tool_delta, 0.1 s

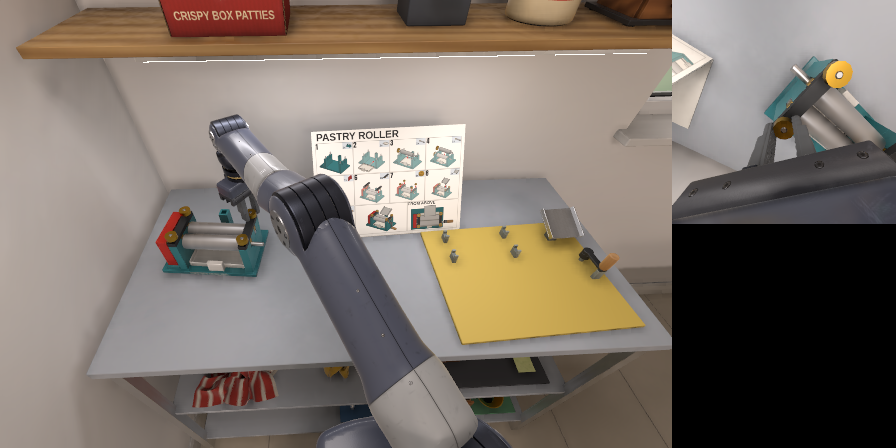R -218 585 603, 0 100 0, -58 0 -82, 25. Base. Head -3 46. Camera 718, 0 72 69, 100 0 0

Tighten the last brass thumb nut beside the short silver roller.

R500500498501500500515 B500500500
